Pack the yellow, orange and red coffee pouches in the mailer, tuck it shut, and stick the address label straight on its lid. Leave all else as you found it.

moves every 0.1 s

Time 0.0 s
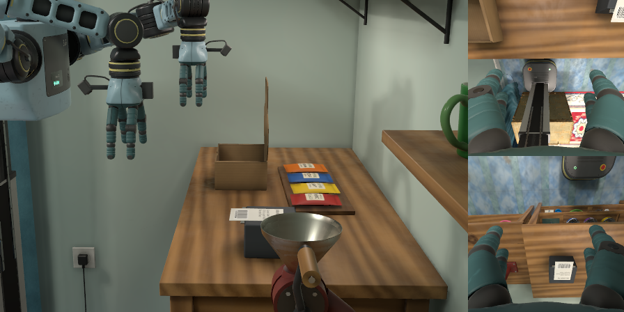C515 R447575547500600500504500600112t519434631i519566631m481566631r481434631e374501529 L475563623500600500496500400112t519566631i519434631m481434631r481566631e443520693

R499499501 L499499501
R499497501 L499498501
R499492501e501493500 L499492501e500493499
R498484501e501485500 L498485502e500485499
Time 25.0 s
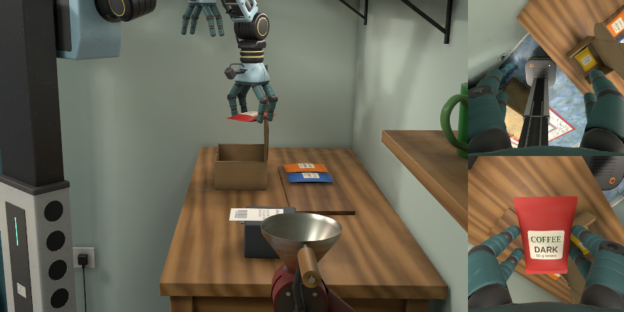C515 R508577641501600500425501567068t519458631i519542632m481542632r481458631e471467604 L474531748500600500573500431112t519566631i519434631m481434631r481566631e402488770

R460514541500475502500
R476521551500476501500e534532505
R488527559500476501500e544554504
R496530563501477500500e545576501
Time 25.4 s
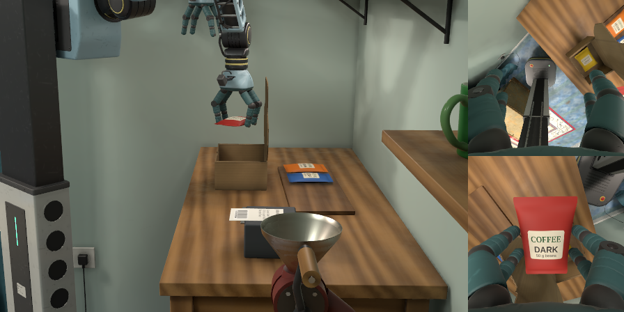C515 R501585658500600499410500543068t519458631i519542632m481542632r481458631e480474606 L475531748500600500573500431112t519566631i519434631m481434631r481566631e402488770

R500531565501477500500
R501530563501478500500
R502529561501480499500e502647508
R502529560501480499500e492633528
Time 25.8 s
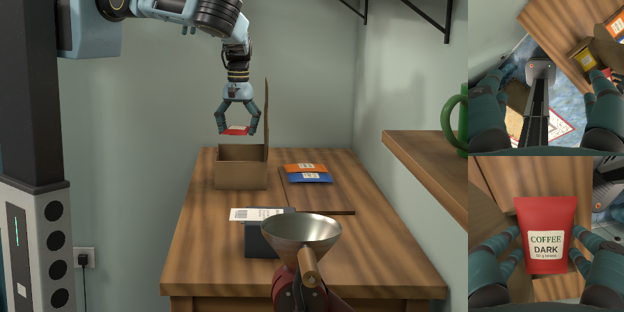C515 R502595678499600499402500519068t519458631i519542632m481542632r481458631e489513605 L475531748500600500573500431112t519566631i519434631m481434631r481566631e402488770

R500529561501480499500
R498521549500483499500
R497511529500490499500 L498500501
R498503511
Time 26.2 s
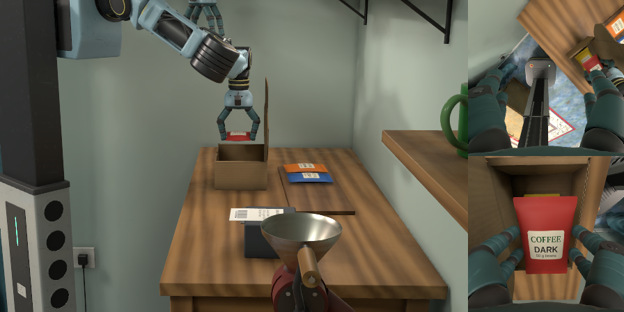C515 R502602693500600499400500502068t519458631i519542632m481542632r481458631e487539618 L475531748500600500573500431112t519566631i519434631m481434631r481566631e402488770

hold
hold
hold
hold
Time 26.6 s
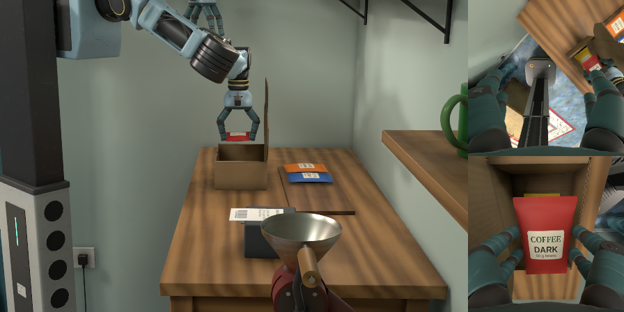C515 R502602693500600500400500502068t519458631i519542632m481542632r481458631e487540618 L475531747500600500573500431112t519566631i519434631m481434631r481566631e402488770

hold
R499499501
R499499501
hold
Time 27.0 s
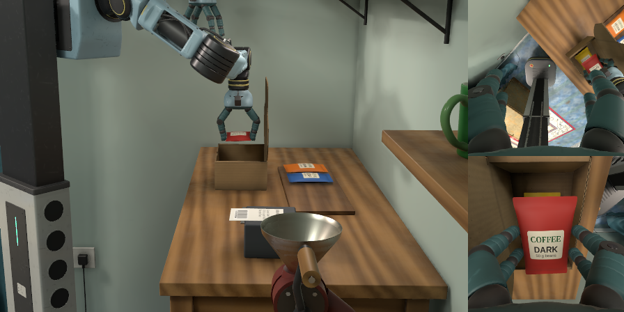C515 R502602693500600500400500502068t519458631i519542632m481542632r481458631e487540619 L475531748500600500573500431112t519566631i519434631m481434631r481566631e402488770

hold
hold
hold
R503517500
R507536500
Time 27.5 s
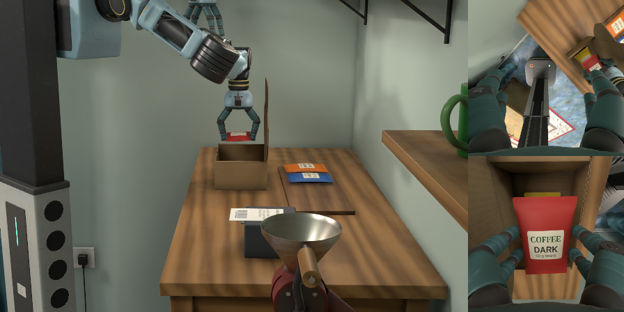C515 R503603693500600500400500502068t519458631i519542632m481542632r481458631e487540619 L475531748500600500573500431112t519566631i519434631m481434631r481566631e402488770

R507552499
R503556500
R500550499
R498540499
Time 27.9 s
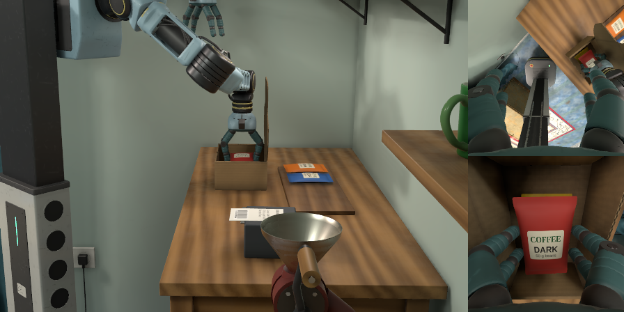C515 R505620693499600499400499502068t519458631i519542632m481542632r481458631e484547622 L475531748500600500573500431112t519566631i519434631m481434631r481566631e402488770

R498524499
hold
hold
hold
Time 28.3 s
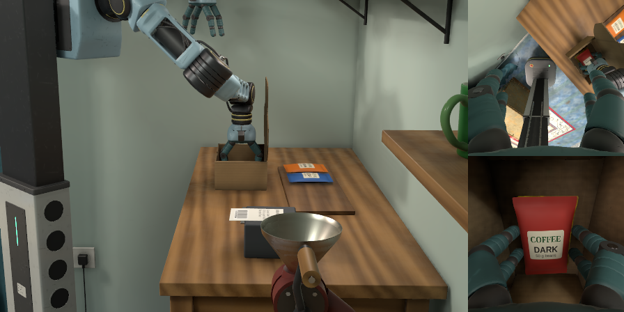C515 R505627693500600500400500502068t519458631i519542632m481542632r481458631e482549623 L475531748500600500573500431112t519566631i519434631m481434631r481566631e402488770

hold
Rt500502500i500496500m500496500r500505500
Rt500499500i500501500m500501500r500499500
Rt500498500i500502500m500502500r500498500
Rt500496500i500504500m500504500r500496500
Rt500490500i500509500m500509500r500491500
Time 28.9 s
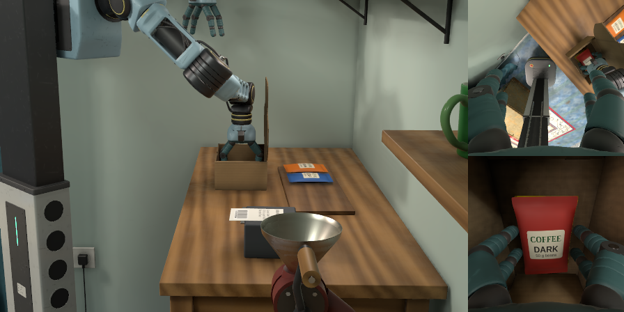C515 R505627693500600500400500502074t519455631i519545632m481545632r481455631e482549623 L475531748500600500573500431112t519566631i519434631m481434631r481566631e402488770

Ri500510500m500510500r500490500
Rt500494500i500506500m500506500r500493500
Rr500497500
R499489500i500500499m500500499
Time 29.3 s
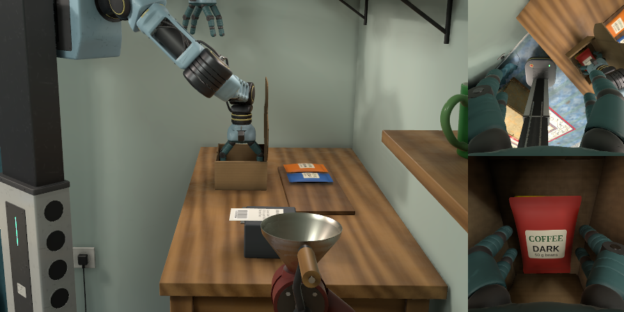C515 R505627693500600500400500502089t519447631i519552632m481552632r481448631e482549623 L475531748500600500573500431112t519566631i519434631m481434631r481566631e402488770

R499471500
R497453500
R494443500
R485441498
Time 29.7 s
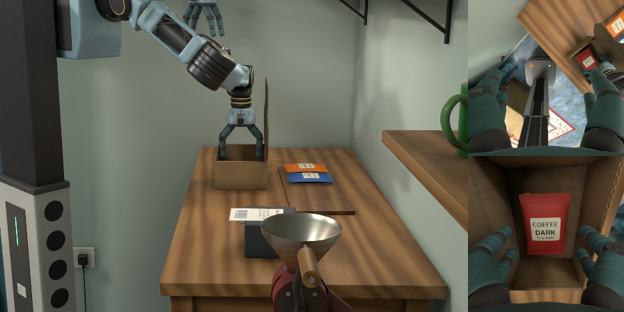C515 R504612693501600500400501502088t519447631i519552631m481552631r481448631e485544621 L475531748500600500573500431112t519566631i519434631m481434631r481566631e402488770

R472443495
R459448490
R448455486
R452466485
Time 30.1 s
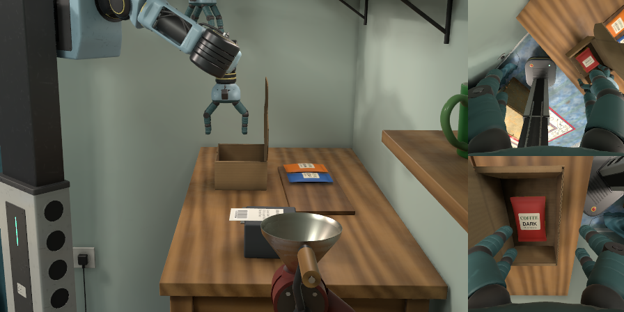C515 R491595690501600500400501502089t519447631i519552631m481552631r481448631e487536615 L475531748500600500573500431112t519566631i519434631m481434631r481566631e402488770

R468480490
R485491495
hold
hold
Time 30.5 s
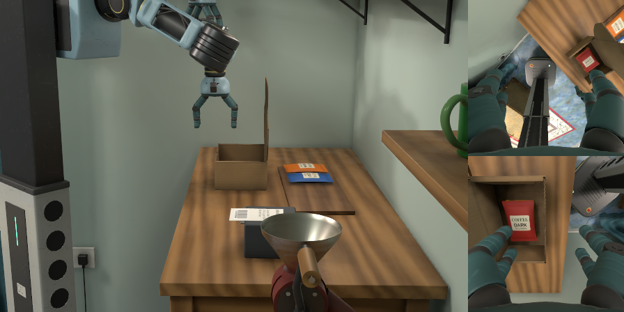C515 R486592689500600500400500502089t519447631i519552631m481552631r481448631e487533612 L475531748500600500573500431112t519566631i519434631m481434631r481566631e402488770

hold
hold
hold
R497499499
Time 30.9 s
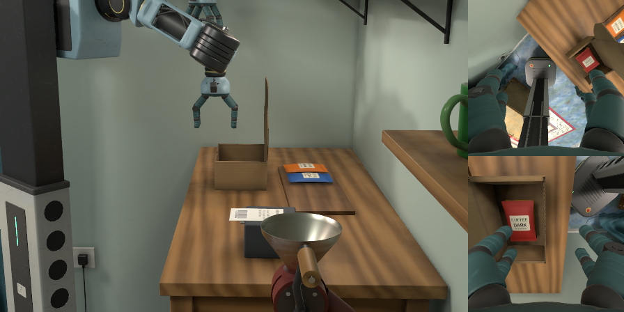C515 R486592689500600500400500502089t519447631i519552631m481552631r481448631e487533612 L475531748500600500573500431112t519566631i519434631m481434631r481566631e402488770

hold
hold
hold
B500500498
B500499493
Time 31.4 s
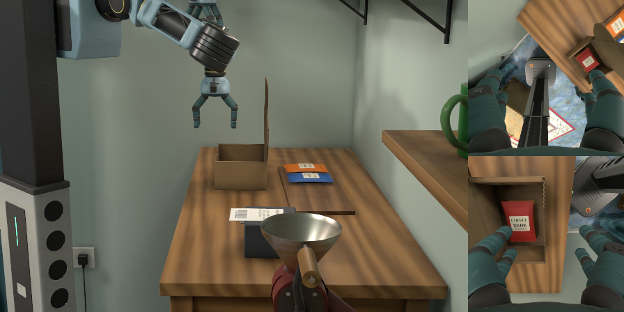C515 R486592688500600500400500502089t519447631i519552631m481552631r481448631e487533612 L475531747500600500572500431112t519566631i519434631m481434631r481566631e402488770

B501499485
B501498477
B502497469
R499500499 B502496461
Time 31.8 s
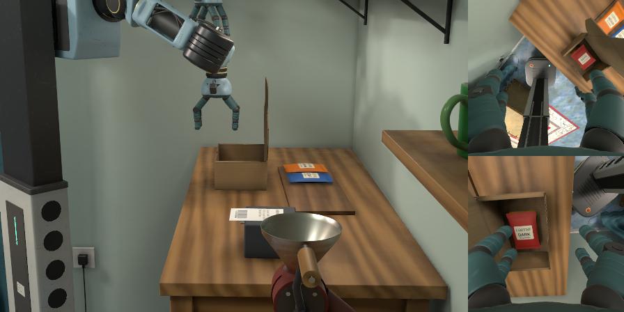C515 R487592680500600500400500509089t519447631i519552631m481552631r481448631e484533606 L481531740500600500567500426112t519566631i519434631m481434631r481566631e408488768

B502495454
B502495447
B502494441
B503494434
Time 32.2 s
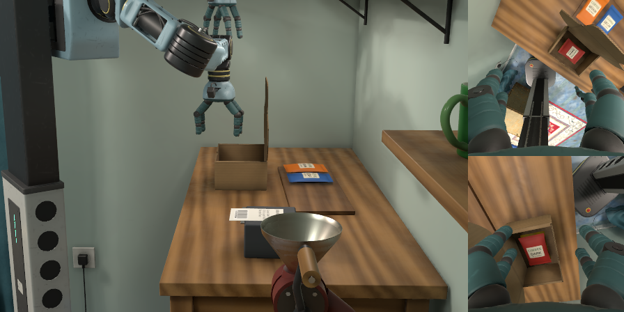C515 R489592663500600500403500525089t519447631i519552631m481552631r481448631e474533590 L492531723500600500555500416112t519566631i519434631m481434631r481566631e424488762

B503493429
B503493424
B503492421
B504492417
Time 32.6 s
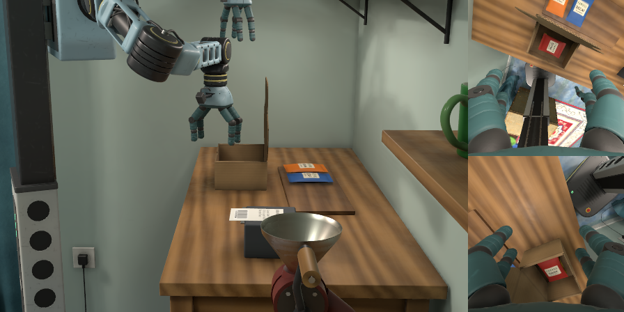C515 R487592638500600500411500545089t519447631i519552631m481552631r481448631e457533571 L502531696500600500536500407112t519566631i519434631m481434631r481566631e444488750

B504492415
B504492412
B503491411
B503491411
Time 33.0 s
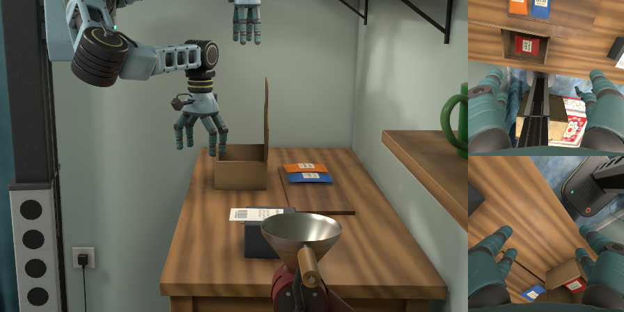C515 R477592611500600500425500566089t519447631i519552631m481552631r481448631e433533554 L507531664500600500511500401112t519566631i519434631m481434631r481566631e464488730

B503491412
B504492413
B504492414
B504492417
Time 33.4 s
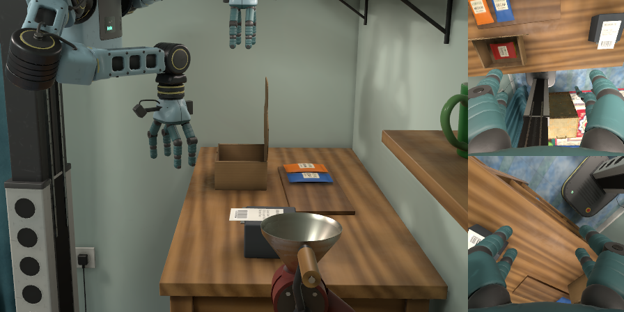C515 R462592588500600500443500582089t519447631i519552631m481552631r481448631e404533543 L504531631500600500486500401112t519566631i519434631m481434631r481566631e478488707

B503492420
B503492425
B503493430
B503494435
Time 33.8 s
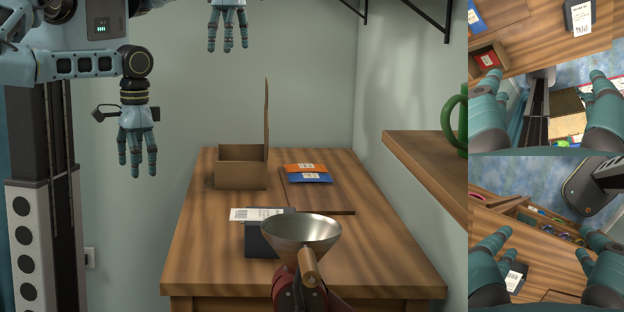C515 R445592571500600500462500592089t519447631i519552631m481552631r481448631e378533540 L495531605500600500466500406112t519566631i519434631m481434631r481566631e485488683

B502495440
B502495447
B502495455
B502496462
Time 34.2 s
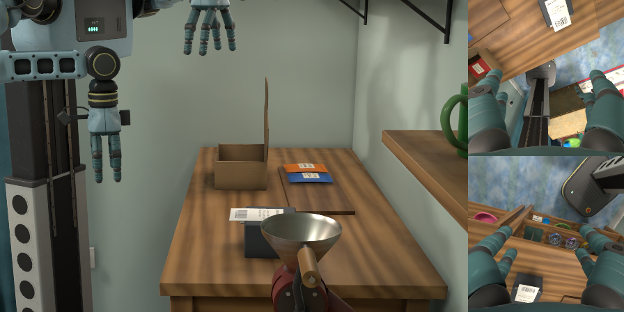C515 R431592562500600500476500597089t519447631i519552631m481552631r481448631e359533541 L485531589500600500453500412112t519566631i519434631m481434631r481566631e488488666

B502497469
B501498477
B501499485
hold
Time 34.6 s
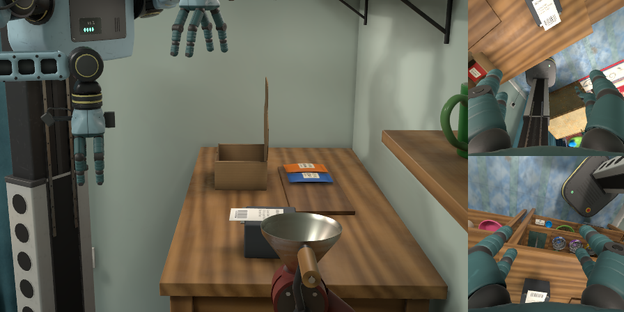C515 R425592559500600500482500598089t519447631i519552631m481552631r481448631e351533542 L481531582500600500447500415112t519566631i519434631m481434631r481566631e488488658

hold
hold
hold
hold
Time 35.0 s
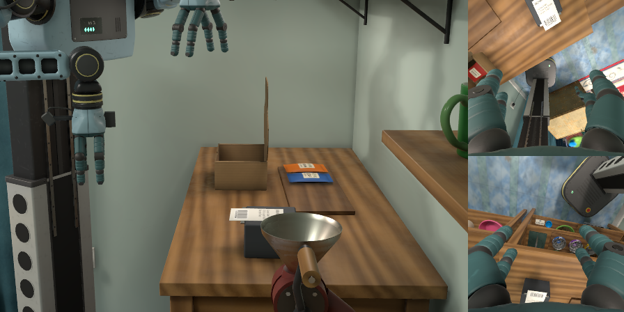C515 R425592559500600500481500598089t519447631i519552631m481552631r481448631e351533543 L481531582500600500448500415112t519566631i519434631m481434631r481566631e488488658

L501508522500499500500t500495500i500505500m500505500r500495500
L504517544500497500500t500488500i500512500m500512500r500488500
L507524563500496500500t500488500i500512500m500512500r500488500
L508526570500496500500t500495500i500503500m500503500r500497500
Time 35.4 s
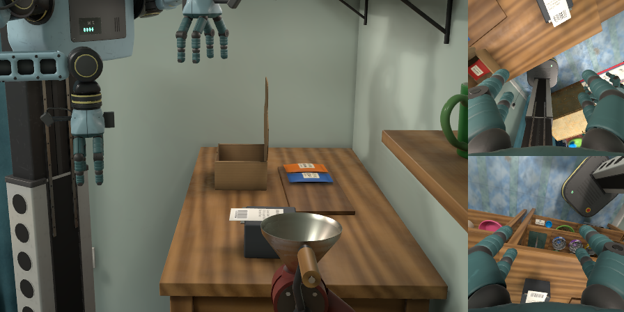C515 R425592559500600500481500598089t519447631i519552631m481552631r481448631e351533542 L483536595501600500450500413094t519555631i519444631m481444631r481556631e495490668

L507527570500496501500t500496501i500507501m500507501r500493501
L505527568501496501500t500498500i500503500m500503500r500497500
L505527567501495501500t500497500i500505500m500505500r500495500
L505527567501495500500t500495500i500508501m500508501r500492501
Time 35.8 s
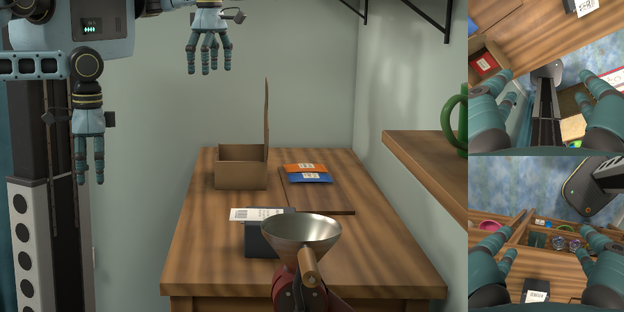C515 R425592559500600500481500598089t519447631i519552631m481552631r481448631e351533542 L485545617500600499454499411088t519552632i519448632m481448632r481552632e504495689

L506527568501495500500t500500499i500500499m500500499r500500499
L506527569501496501500t500498500i500504500m500503500r500496500
L506527569501496501500t500502500i500497499m500497499r500503499
L506528569501496501500t500501500
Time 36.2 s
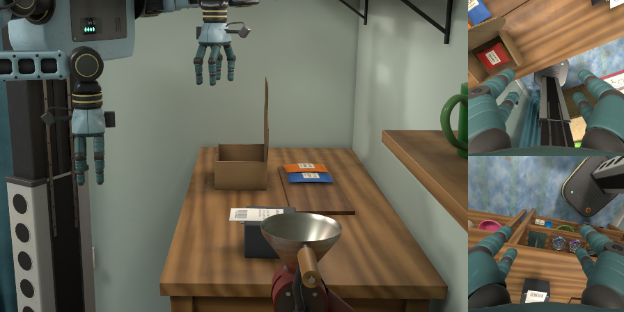C515 R425592559500600500481500598089t519447631i519552631m481552631r481448631e351533542 L488554639500600499459499409085t519551631i519450632m481450632r481550631e505500711

L506528568501496500500
L506527567501496500500
L505527567501496500500
L505527567501496500500
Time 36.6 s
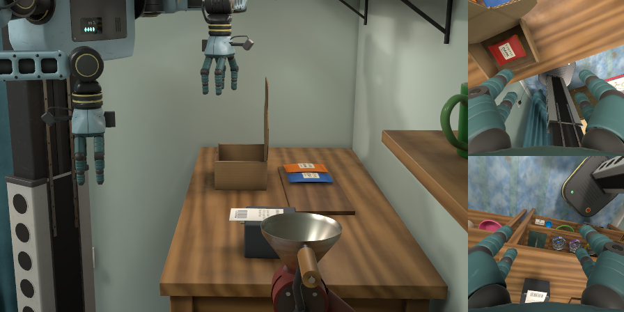C515 R425592559500600500481500598089t519447631i519552631m481552631r481448631e351533542 L490563661500600499463499407087t519552631i519448631m481448631r481552631e497505735

L505527567501496500500
L506527567501495500500
L506526567501495500500
L506526567501495500500
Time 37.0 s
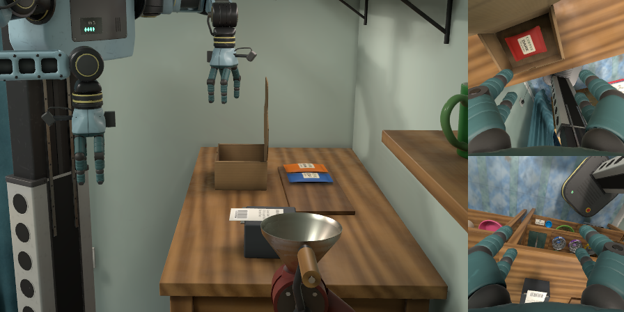C515 R425592560500600500481500598089t519447631i519552631m481552631r481448631e351533542 L493572683500600499468499405087t519552631i519448631m481448631r481552631e479507755

Re500501500 L506526566501496500500e436498536
L506527566501496500500e438498528
L506527566501496500500
L505527566501496499500
